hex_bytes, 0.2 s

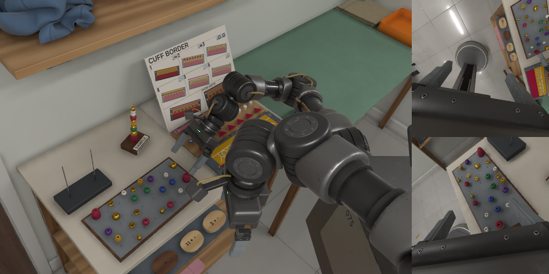R 37 909 746, -52 72 -46, -48 20 86, 110. L 121 614 360, 0 100 0, -9 0 100, 110. Base. Camera 1060, 9 73 68, 99 -12 0

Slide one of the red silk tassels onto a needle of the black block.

7048788157BB8306B7000800800800800800800000800800800
